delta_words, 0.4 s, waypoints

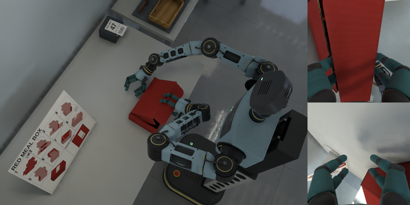R 47 1540 694, -55 66 -51, 82 53 -21, 52, tips 19 -34 131, 19 34 131, -19 34 131, -19 -34 131. L 224 1439 581, -71 57 41, -50 -82 29, 72, tips 19 44 126, 19 -44 127, -19 -44 127, -19 44 127. Base. Camera 1594, 10 92 37, 99 -11 0

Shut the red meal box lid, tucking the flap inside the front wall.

R right 0 open 1t500500500i500500501m500500500r500500499 L right 14 down 8 near 9 tipnear 10 tipright 18 close 5t500498500i500502500m500502500r500498500 B500500500
